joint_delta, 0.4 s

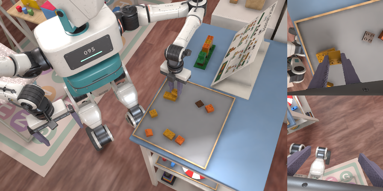R joints -25 135 41 117 129 -79 48, 369 -241 990, 0 0 -100, 0 -100 0, 128. L joints 90 69 -88 126 -90 90 -8, 361 282 840, 1 -1 -100, 91 42 1, 30. Torso joints 269. Camera 932 -100 1829, -53 20 -82, 50 86 -11

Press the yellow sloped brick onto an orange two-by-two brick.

R500500500500500500501500 L503731535538527531330470
